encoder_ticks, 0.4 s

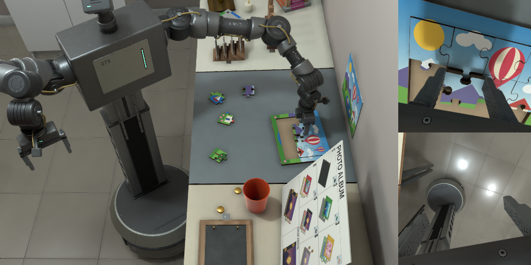R joints -18 141 38 114 -75 46 146, 413 -366 1419, 0 0 -100, 0 -100 0, 110. L joints 69 65 -103 65 -57 5 -21, 443 625 934, 0 0 -100, 91 -41 1, 55. Torso joints 932. Base. Camera 1416 -296 2557, -57 25 -78, 49 87 -8
1844,3649,2482,3346,1199,2577,3712,110,2833,2784,876,2792,1402,2101,1808,55,932,0,0,2048

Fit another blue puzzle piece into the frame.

1844,3649,2482,3346,1199,2577,3713,110,2829,2780,875,2785,1405,2104,1806,50,932,0,0,2048
